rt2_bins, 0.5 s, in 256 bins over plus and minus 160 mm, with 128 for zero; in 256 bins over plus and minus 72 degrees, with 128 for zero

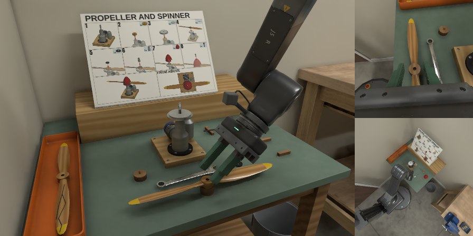R 419 187 57, 0 71 -71, 100 1 0, 42. Base. Camera 17 411 396, 85 -32 -42, -35 -94 -1

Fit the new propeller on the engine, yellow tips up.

0 128 131 113 128 128 128 158 128 128 128
